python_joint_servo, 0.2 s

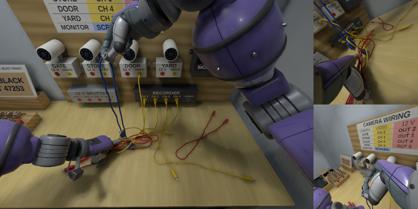R joints 101 14 -42 110 66 -86 73, 460 117 391, -23 63 -74, 94 34 0, 0, tips 18 39 107, 19 51 109, 7 45 62, -10 43 56. L joints -54 119 39 122 23 -27 67, 419 194 4, -2 2 -100, -81 58 3, 52, tips 17 -27 106, 26 -143 97, 6 -43 74, -10 -40 66. Torso joints 408. Base. Head 0 43. Camera 178 0 514, 74 0 -68, 0 -100 0
right.servo_j([1.755, 0.244, -0.725, 1.919, 1.154, -1.500, 1.279])
right.gripper.move(0.000)
right.move_thumb(0.018, 0.039, 0.107)
right.move_index(0.019, 0.051, 0.109)
right.move_middle(0.007, 0.045, 0.062)
right.move_ring(-0.010, 0.043, 0.056)
left.servo_j([-0.938, 2.084, 0.674, 2.128, 0.407, -0.464, 1.173])
left.gripper.move(0.052)
left.move_thumb(0.017, -0.027, 0.106)
left.move_index(0.026, -0.143, 0.097)
left.move_middle(0.006, -0.043, 0.074)
left.move_ring(-0.010, -0.040, 0.066)
torso.move(0.408)
base.move(0.000, 0.000, 0.000)
head.move(-0.001, 0.742)

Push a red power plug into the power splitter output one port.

right.servo_j([1.757, 0.243, -0.724, 1.918, 1.155, -1.502, 1.279])
right.move_thumb(0.019, 0.051, 0.099)
right.move_index(0.022, 0.040, 0.100)
right.move_ring(-0.010, 0.043, 0.055)
left.servo_j([-0.935, 2.086, 0.671, 2.129, 0.409, -0.466, 1.173])
left.gripper.move(0.051)
left.move_thumb(0.017, -0.027, 0.107)
left.move_middle(0.006, -0.044, 0.074)
left.move_ring(-0.010, -0.040, 0.065)
